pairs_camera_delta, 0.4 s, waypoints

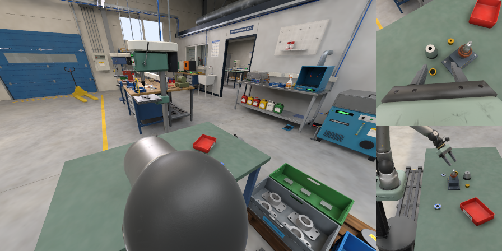R -149 179 651, 3 34 94, 100 2 -4, 60. Camera 568, 0 -89 -45

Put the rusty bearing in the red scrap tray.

position x=+66 y=-34 z=+16 rotation rx=+1.1 ry=+1.2 rz=+0.1
